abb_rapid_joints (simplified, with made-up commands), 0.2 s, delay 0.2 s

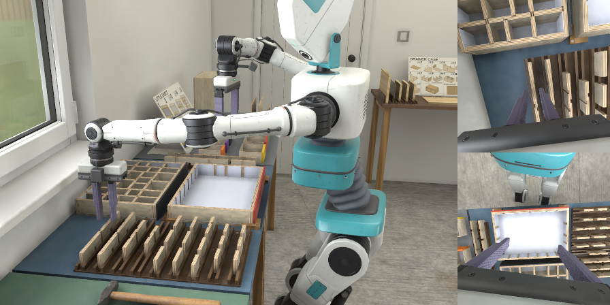R joints 113 4 -85 89 -67 97 -93, 368 52 272, 0 0 -100, 0 100 0, 128. L joints 88 38 -96 40 -86 84 -76, 604 429 68, 0 0 -100, -98 -20 0, 30. Torso joints 329. Base. Camera -151 1438 666, 33 -89 -32, -94 -35 0
T_ROB_R: MoveAbsJ [112.6,4.2,-84.9,89.2,-67.4,96.6,-92.7], v10, fine, tool0;
T_ROB_R: g_MoveTo 128.0;
T_ROB_L: MoveAbsJ [87.9,38.4,-95.7,40.4,-85.9,84.2,-76.3], v10, fine, tool0;
T_ROB_L: g_MoveTo 29.8;
Set_torso [328.6];
Set_base [0.0,0.0,0.0];

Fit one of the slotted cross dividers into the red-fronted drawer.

T_ROB_L: MoveAbsJ [86.1,37.7,-95.6,39.3,-86.0,82.5,-76.8], v80, fine, tool0;
